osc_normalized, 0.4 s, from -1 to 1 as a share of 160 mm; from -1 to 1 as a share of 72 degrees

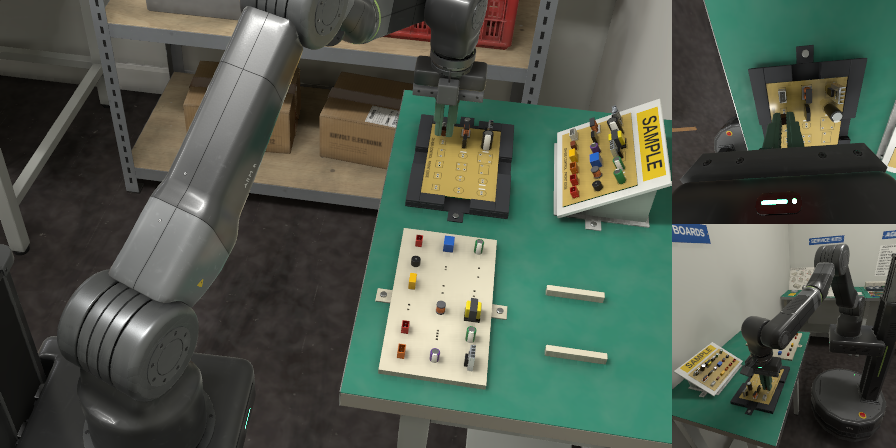R 396 590 36, 0 0 -100, 100 -4 0, 7. Base. Camera 374 -618 960, -9 72 -69, 99 14 1

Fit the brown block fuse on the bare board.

[-0.001, 0.004, -0.074, 0.000, 0.000, 0.000, 1.00, 0.000, 0.000, 0.000]
